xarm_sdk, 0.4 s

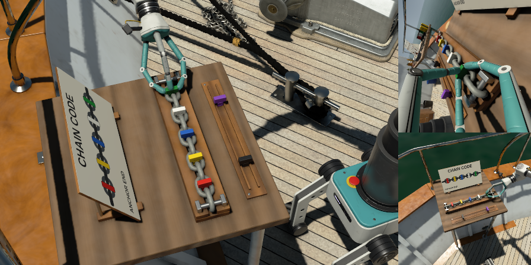R 630 -240 867, 5 88 -48, -8 -48 -88, 25, tips 0 -16 195, 18 -4 197, -21 -4 197. Base. Camera 882 696 1928, -20 -58 -79, -94 35 -1
arm.set_servo_cartesian([629.5, -239.7, 867.0, -118.7, 2.7, -4.4])
arm.set_gripper_position(119)
arm.move_thumb(0.0, -16.4, 195.2)
arm.move_index(17.9, -4.3, 196.6)
arm.move_middle(-20.9, -4.2, 196.7)
base.move(0.0, 0.0, 0.0)

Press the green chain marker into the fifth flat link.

arm.set_servo_cartesian([628.4, -244.5, 852.8, -120.3, 3.4, -4.5])
arm.set_gripper_position(50)
arm.move_thumb(0.0, -1.0, 190.8)
arm.move_index(-8.7, -6.9, 186.8)
arm.move_middle(7.7, -6.5, 186.9)
base.move(-0.2, -0.2, 0.0)
